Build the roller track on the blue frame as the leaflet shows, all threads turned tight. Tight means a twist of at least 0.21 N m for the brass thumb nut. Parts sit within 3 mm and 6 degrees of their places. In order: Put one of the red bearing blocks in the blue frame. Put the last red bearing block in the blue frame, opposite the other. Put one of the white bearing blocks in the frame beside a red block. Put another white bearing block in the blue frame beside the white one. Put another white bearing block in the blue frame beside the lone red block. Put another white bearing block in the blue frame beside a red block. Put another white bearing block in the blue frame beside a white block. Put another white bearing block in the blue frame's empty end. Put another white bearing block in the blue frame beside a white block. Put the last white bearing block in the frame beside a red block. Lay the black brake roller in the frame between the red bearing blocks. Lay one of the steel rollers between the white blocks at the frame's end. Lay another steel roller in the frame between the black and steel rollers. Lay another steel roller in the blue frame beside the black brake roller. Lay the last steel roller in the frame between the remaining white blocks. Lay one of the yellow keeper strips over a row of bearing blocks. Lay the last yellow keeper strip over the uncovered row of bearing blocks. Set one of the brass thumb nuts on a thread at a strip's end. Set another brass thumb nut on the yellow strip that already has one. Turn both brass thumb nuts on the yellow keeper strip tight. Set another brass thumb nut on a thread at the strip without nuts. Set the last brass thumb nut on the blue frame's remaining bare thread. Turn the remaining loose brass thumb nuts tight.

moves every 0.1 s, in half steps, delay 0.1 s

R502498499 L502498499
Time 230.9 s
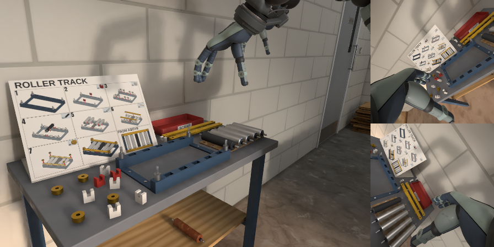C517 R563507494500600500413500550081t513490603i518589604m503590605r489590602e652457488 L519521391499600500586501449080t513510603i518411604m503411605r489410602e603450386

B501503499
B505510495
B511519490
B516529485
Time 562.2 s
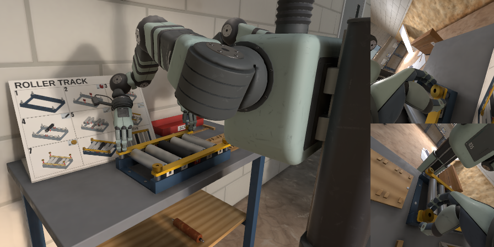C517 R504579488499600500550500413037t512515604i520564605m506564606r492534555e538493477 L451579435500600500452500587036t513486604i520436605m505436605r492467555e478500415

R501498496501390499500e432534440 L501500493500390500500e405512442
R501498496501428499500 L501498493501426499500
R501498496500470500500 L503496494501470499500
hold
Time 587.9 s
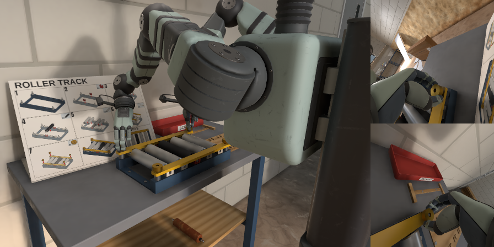C517 R504580487500600500529501596018t506524603i520554605m506555604r491536547e534478461 L452579436501600499483501599018t512476604i519444605m505446605r492464547e484492415

Rt514520493i498492497
Rt512517495i498493498m499493497 Lt502484495i499509497m500507497
R503498500500502500500t505507499i499497499m500497499 Lt501493498i500504499m500503499
R500498500500504500500t499500500i500499500m501500500 L500498497500502500500t500500499i500499500m500499500
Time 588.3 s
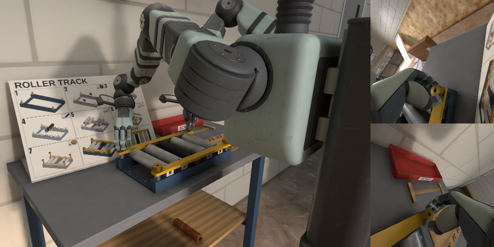C517 R504580487500600500530500595019t507524604i521554605m505555605r491536547e534478461 L452579436500600499483501599019t512477604i520444605m505446605r492464547e484492415

R500498500500500500500t499500500i500501500m500501500 L500498497500498500500t500501500
R501500499500490500500t500500499m500501500 L500498497501490501500i500499500m500499500
R501500499500458500500i500501500m500502500 L500500497501478501500t500501500i500499500m500499500
R500498497500422500500t501499500i500503500m500503500 L501500499500470500500t500502500i500498500m500498500
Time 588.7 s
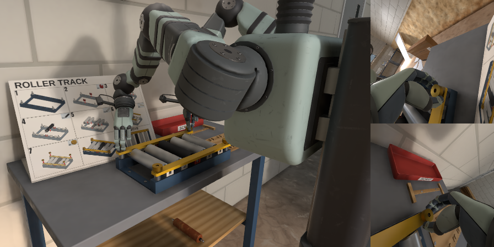C517 R504580488500600500528500596022t506521604i521555605m506556605r491536547e534478461 L452579436500600500481500598023t512479604i520443606m505444605r492464547e484492415

R501498496499402501500t502494500i500506500m500506500r500499502 L503500497500464500500t501506500i500495500m500494500r500501502
R503500497497396500500t505492500i499507500m500507500r500499504e572478558 L504498499500462500500t501507500i500494500m500492500r500501504
R503500497499398501500t505495500m500505500r500498505e586484567 L503498497500462500500t501505500i500496500m501494500r500501504
R503500497499400501500i499503500r500499505e579482548 L503498500500462500500t500502500r500501505
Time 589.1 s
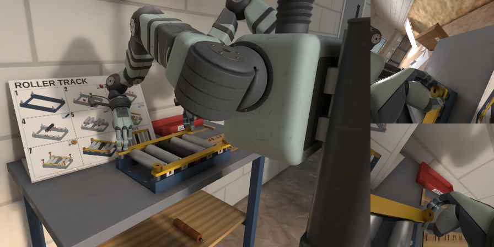C517 R504580487501600500456501590034t509515604i520561605m506563605r491535550e549471471 L451579435500600500454500589034t512484604i520437606m505437605r492465549e477495412

R501498496499404501500t502500501r500499504e559480523 L503500497500464500500r500501504
R499496496499404501500r500500503e554492528 L500500497500466500500m500501500r500501504
R499496496499402501500 L500500497500464500500
R500498500499400501500r500500501 L501498499500462500500
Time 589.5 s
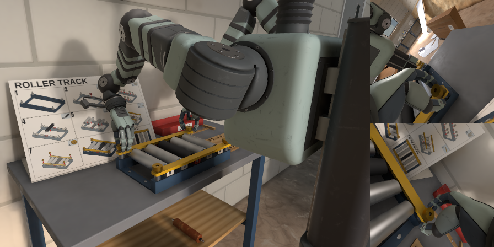C517 R504580487501600500409501540037t512514604i520563605m506564605r491534554e562470477 L451579436500600500433500574036t512485604i520437606m505436605r492466554e470497409

R500500500499396501500 L503500497500462500500r500500501
R501498499499394501500 L501500496500464500500
R501498496499418501500 L501500496500472500500
R500498497499460501500 L501498496501486499500
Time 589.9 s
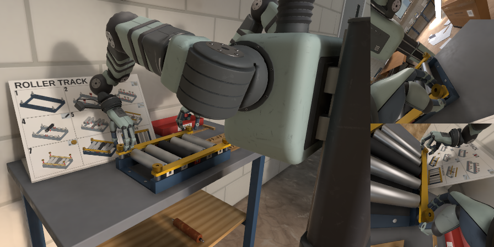C517 R504580488500600500403501476036t512515605i520563605m506564605r491534555e566474483 L452579436500600499417500555036t512485604i520437606m505437605r492466555e465498406

R500498497500488500500 L501498496
hold
L503498497
hold
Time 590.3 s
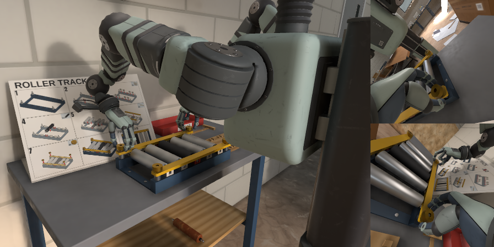C517 R504580488500600500409500459036t512515605i520563605m506564605r491534555e565476484 L451579435501600500413501550036t512485604i520437606m505437605r492466555e463499404

hold
R499500499 L501498499
hold
hold
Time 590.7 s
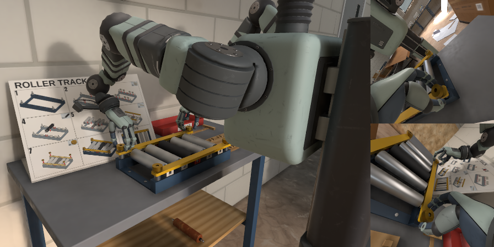C517 R504580488500600500409500459036t512515605i520563605m506564605r491534555e565476484 L452579436501600500414501550036t512485604i520437606m505437605r492466555e464499404

hold
R500496497500502500500t501504500i500497500m500497500 L499498496t500497500i500504500m500504500
R501496499500504500500t501507500i500494500m500494500 L496498493500502500500t500493500i500506500m500505500
R501496499500506500500t501510500i500491500m500491500 L497498494501504501500t500490500i500506500m500505500
Rt500503500i500497501m500497501 L501500496501506501500t500496500i500506500m500505500
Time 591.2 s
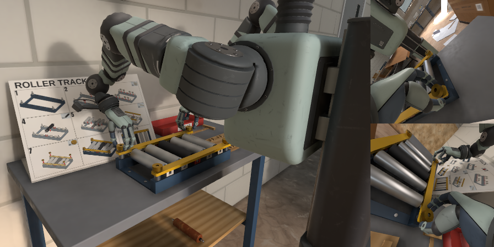C517 R504580488500600500408500460031t512517605i520561605m506561605r491534555e565476484 L451579436501600500414501551031t512483604i520440606m505440605r492466555e464499405

R500498497500504500500t501510497i500496499m499496499r500500499 L501500496500506500500t500496500i500502500m500505500
R500500497500506500500t502523492i499490497m499491496r500500498 Lt500501500m500501500
Rt504535483i498483493m499484492 L500500497500504500500t502485496i499508497m500506497r500500499
R500498497500506500500t504534484r500500498 L500500497500506500500t503473489i498515495m499512494r500500497
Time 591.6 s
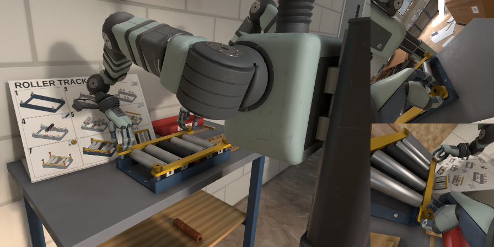C517 R504580488500600500407500464020t513523604i520555605m505556604r491534554e565476484 L451579435501600500416501554023t512478604i520443606m505443606r492466555e465498405

R500498497500512500500t505535483i497483494m499483493r500500498 L500498497500514500500t503474490
R497496497501520501500r500500498 L501498496500520500500i498515495m500512495
R497496497501522501500t505531486i497485495m500485494r500500498 L501498496501524501500r500500498
R499498499500524500500t506535482i497483493m501485493r500500498 L501498496500524500500m500511496r500500498
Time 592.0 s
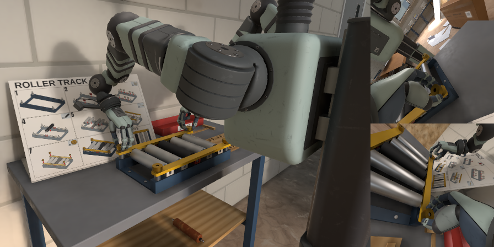C517 R505580488500600500403500474018t511524604i520554605m503555604r491534551e566474483 L451579436500600500422501563019t513476604i520444605m505444605r492466552e468497408

R499498499500524500500t507534483i497484494r500500498 L499498496500524500500t502477491i498514496m499510496r500500498
R499498499501524499500t508533484m500485493r500501498 L499498496500524500500
R497498500503524500500i497485494r500501498 L500498494500524500500t503475490m500511495r500500498
R497498500501526501500 L500498494500524500500t503477491m500511496
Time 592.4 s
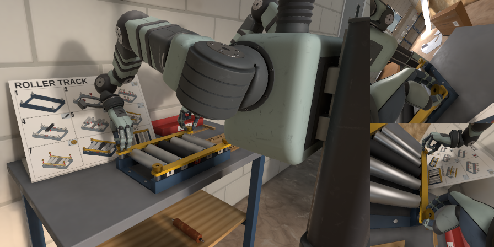C517 R505580487500600499401500488018t508524604i520554605m504556604r491534549e566473482 L451579436500600500433500574019t512476604i520444605m504444605r492466550e471497410

R499498501500526500500t511531486i498486495m500486494r500501498 L499498496500524500500t503475490i498515495r500499498
R499498499500524500500 L499498496500524500500
R499498499501524499500r500501499 L500498494500524500500t503477491i498514496r500499499
R499498499501524499500t512530487m501488495 L500498494500524500500
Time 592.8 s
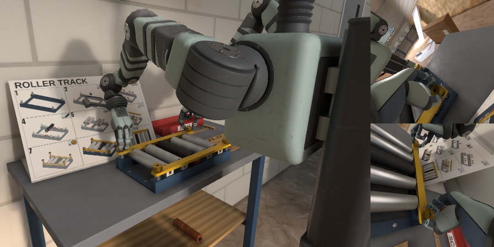C517 R504580488500600500400500507017t507525603i521554605m504555604r491536547e565472481 L451579436500600499449501586018t512476604i520444605m504444605r492465548e477495413

R499498499500524500500t513529487 L499498496501524499500t503478492i499513496m500509496r500499499
R500498497501524501500i496487495m500489495 L499498496503524500500t503479492i499512496
R499498496503526500500t514527488 L499498496501524501500t503480493
R499498496501526499500t515527489 L499498496500524500500m501508497
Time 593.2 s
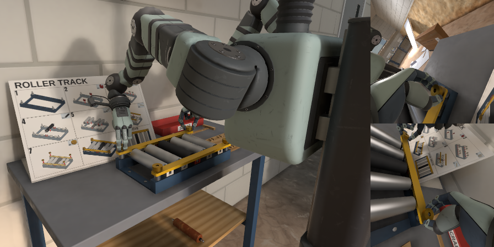C517 R504580488500600500403500524017t507525603i521554605m505555604r491536547e563470478 L451579436500600500465500594019t512476604i520444606m504445605r492464547e480493414

R500498497500524500500i497487496m500489496 L499498496500524500500t503481493i498511496
R500498497500522500500t516528488 L499498496500522500500
R500498497500516500500 L497498494501516501500i498511497
Lt504478492i498512496m500509496
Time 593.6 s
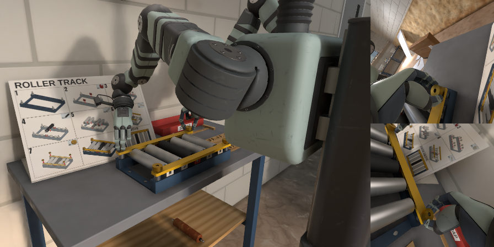C517 R504580488500600500408500539017t507525603i520554605m506555604r491536547e560469476 L451579436501600499481501598019t512476604i520444605m505444605r492464547e484492415

Rt517527488 Lt504475491i498513496m499510496
Rt518526489
Rt513520493i498490497m499492497 Lt503481494i499510497m500508497
R499498496501504499500t505507499i499497499m500497499 L499498496500500500500t501494498i500504499m501503499
R499498496501506499500t499500500i500501500m500501500 L499498496500502500500t500501500i501500500m501500500
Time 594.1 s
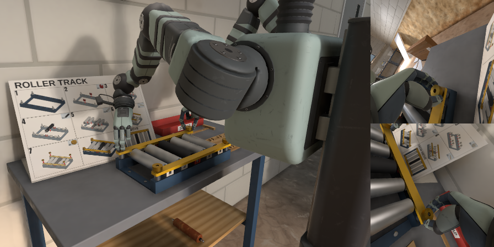C517 R504580488500600500408500540018t507525603i520555605m506555605r491536547e560469476 L451579436500600500483500599019t511476604i519444605m504445605r492464547e484492415

R499498496500506500500t500499500 L499498496500504500500i500499500m500499500
R501498496500506500500i500501500m500501500 Lt500501500m500499500
R500498497500498500500t502500500i500501500m500501500 L500500497500496500500t501500500i499499500m500499500
R500498497500486500500t502498500i500503500m500503500 L500500497500484500500t501502500i500497500m500497500
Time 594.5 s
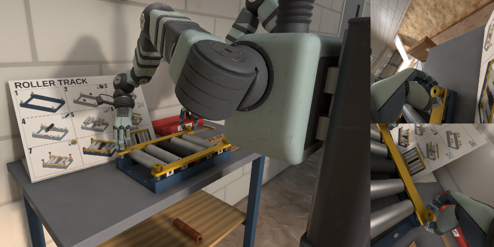C517 R504580488500600500410500543021t504522603i520556605m506557605r491536547e559469475 L451579435500600500485500599023t511479604i520443605m505443605r492464547e484492415

R500500497500458500500t505492500i500507500m500507500r500499502 L500500497500446500500t502507500i500493500m500493500r500501502
R500500497500430500500t507491500i500507500m500507500r500498505 L500500497501406501500t502507500i500494500r500501504
R500498500500416500500r500498506 L500502497501386501500t501505500i500496500m500496500r500501504
R500498500500418500500t504498501m500501500r500499505 L500500497500392500500t500501500r500501505
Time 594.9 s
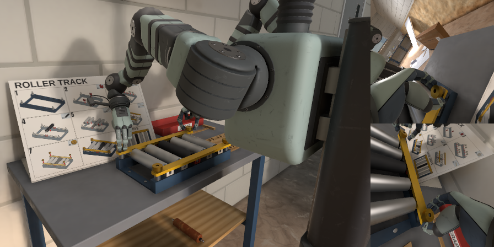C517 R504580488500600500400500508035t510515604i520563605m506563605r491534550e565472481 L451579436500600500441500581035t512485604i519437605m505436605r492465550e471497410

R500498497500448500500r500500504 L501498496499430499500r500501504
R501498496500480500500 Lr500501504
Rt500501500
R504498499
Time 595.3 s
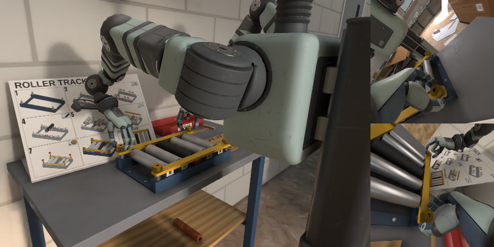C517 R504580488501600500403501477037t512514604i520564605m506564605r491534555e566474483 L450579435500600499413501550036t512485604i519436605m505436605r492466554e464499405

L503498497
hold
R500498497500502500500t500503500i500497500m500497500 L501500496t500497500i501504500m500504500
R504498499500504500500t500507500i500493500m500494500 L504500496503502500500t500493500i501507500m500507500
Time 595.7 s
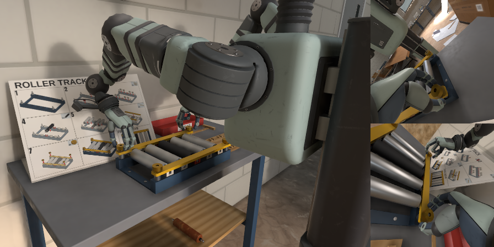C517 R504580488500600500403500477036t512515604i520564605m506564605r491534555e566474483 L451579435500600499413501550036t512485604i519436605m505436605r492466556e464499405

R506498497500504500500t500510500i500490500m500491500 L507500496503504500500t500490500i500508500m500510500
R503498497500504500500t500503500i499498500m500499500 L504498496500504500500t500496500m500505500
R501498499501504501500t501513497i499495499m499494498r500500499 L503498497500506500500t500501500m500503500
R501500499501506501500t503524490i498489496m499488495r500500498 Lt501491498i499505499m500504498r500500499
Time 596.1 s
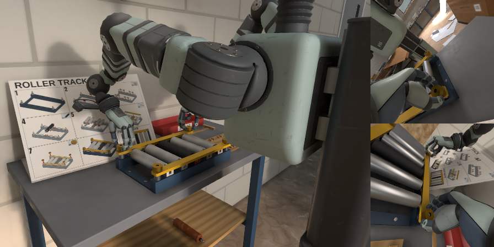C517 R505580488500600500402500480024t512522604i520557605m506559605r491534555e566474483 L451579435500600500415500552023t512479605i520443606m505444606r492466556e464499405

R501498499500506500500t504533484i498483494m499483493 L501498496500504500500t503476492i499512496m500511495r500500498
R501498499500504500500m499483493r500500498 L501500496500504500500t503473490i498514495m500512494r500500497
R500498500500508500500t504532484i497481493m499480491r500500498 L501498496500510500500t503475491i499512496
R500498497500516500500r500500498 L501498496500518500500t503475490i498513495r500500498
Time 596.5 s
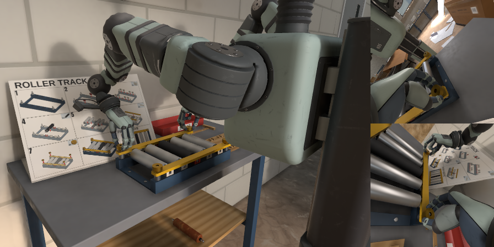C517 R505580488500600500401500483019t512526603i521556605m505558605r491534553e566474483 L451579435500600500416500555019t512477604i520445605m505446604r492466554e465499406

R500498497501522499500m500481492r500500498 L501498496500522500500t503474489r500500498
R500498500501524499500t506532484r500500498 L501498496500524500500t504473489i498514495m499511495r500500498
R500498500501524501500 L501498496500524500500r500500498
R501498501501524501500r500501498 L501498496500524500500r500500498
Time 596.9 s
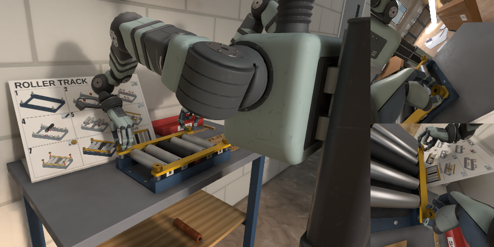C517 R505580487500600500400500498018t509526603i520555605m503557605r491534550e566472481 L451579435501600500427500568018t512477604i520445605m505446604r492466551e470497409

R501498501500526500500 L501498496500524500500t503475490i498513496m499510496r500500498
R500498503501526499500t510531485i497484494m501482492r500501498 L500498494500524500500t503476491i498512496r500499498
R500498503501526499500 L500498494500524500500t503477491m500509496
R501498504501526499500t512530486i497485495r500501498 L501498496500524500500t503478492r500499499
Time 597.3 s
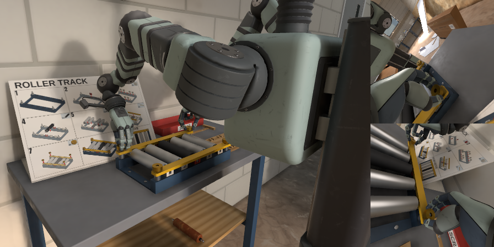C517 R505580487500600500401500515017t507526603i521554604m504557605r491535548e564471480 L451579435501600500440500580018t512477604i520445605m504446604r492466549e474496411

R501498504501526499500t512529487i496486495m500483493 L501498496500524500500i499511496m501508496r500499499
R501498501500524500500t513528487m499484493 L500498494500526500500t503479492
R503498500501524501500t513527489m499485494 L500498494500526500500
R503498500503526500500t513526489i497486495m498486494 L500498494501524501500
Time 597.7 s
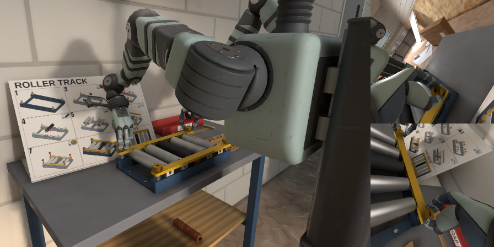C517 R505580488500600499405500532017t507526603i521555605m506557605r491536547e562469477 L452579435501600500456501590019t512477604i520445605m506446604r492465548e478495413

R503498500501526499500t514525489 L500498494501524501500t503477491i498512496m499509496r499499499
R501498499501526499500 L499498496500524500500t503475490i498513496m499510496
R501498499501526499500 L499498496500524500500
R503498500501524499500t516526489 L499498496500524500500t503474490
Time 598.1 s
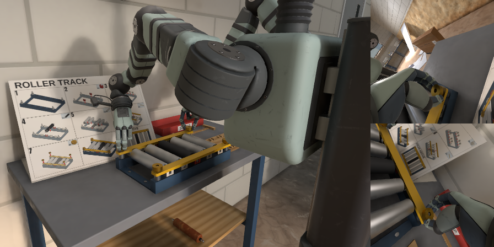C517 R505580488500600500411500546017t507526603i521555605m505556605r491536547e559468475 L452579435500600500470500595018t513477604i520445605m505446604r491464547e481493414

R503498497500520500500 L500498494500520500500i498514495
Ri496483494m500490496 Lt503475490
hold
Rt517525488 Lt503476490i498513495m500509496
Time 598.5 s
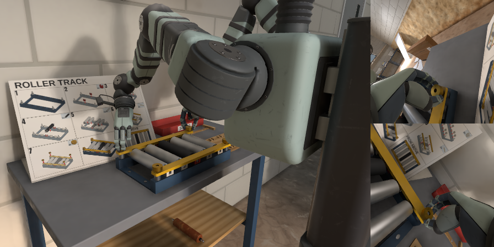C517 R505580488499600500417500556016t507526603i522556605m504554604r491536547e556467472 L452579435501600500483501598018t512477604i520445605m505446604r491464547e484492415

hold
Rt510513496i497491497m500495498 Lt501487496i499507498m500505498
R500498497500506500500t499500500i500499500m500499500 L499498496501502501500t500500501i500500501m500501500
R500498497500508500500t500499500i500501500m500501500 L499498496500504500500t500501500i500499500m500499500
R500498497501508499500 L499498496500506500500
R501498496500502497500t502499500i499501500m500501500 L500500497500502500500t500500499i500499499m500499499
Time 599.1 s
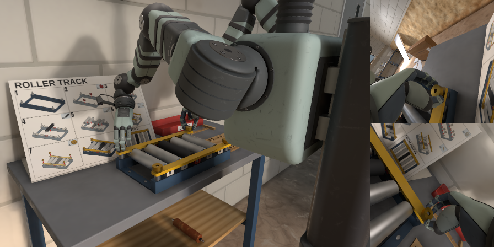C517 R505580488499600500419500559019t505525603i523558605m504555604r491536547e554467471 L451579435500600500485501599022t512479604i520444605m505445605r491464547e484492415

R500498497500494500500t502499500 L501498496500494500500m500499500
R500498497500470500500t502495500i500504500m500504500 L501498496500470500500t500504500i500495500m500495500
R500500497500438500500t505489501i499508499m501510500r500499504e544516541 L503500497501436501500t501506500i500494500m500492500r500501504
R500500497499414501500t506490501i498508499m501511500r500497505 L501500499501410501500t501506501m500493501e429528472
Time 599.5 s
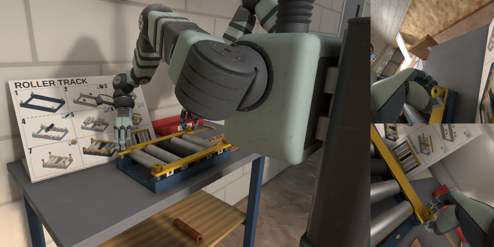C517 R505580488500600500414500552023t507523603i522559606m504557604r491536547e557468473 L452579435500600499477501597025t512481604i520442605m505443604r491464547e482493415

R500498497499400501500t504494501i498503500r500498506 L500500497500394500500t501503501i500497501r501501504
R500496497501402501500t502499501i499499501m501501501r500499505 L500500497500398500500r501501505
R501498499501436501500m500497501r500500504 L499500496500436500500t500499500
Rt501501500i500498500 L500498494501476499500r500501504
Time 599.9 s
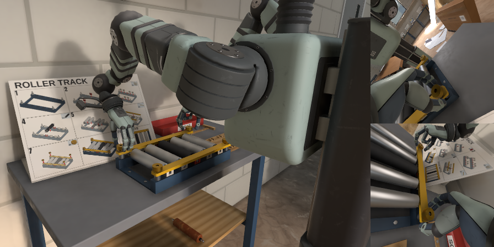C517 R505580488500600501402500482039t512514604i520565606m505567605r491534553e565473482 L451579435500600500415500553037t513486605i520437606m505436605r492465552e464499404

hold
Rm500499500
R501498499500500500500 L503498497500502500500
Li500502500m500501500
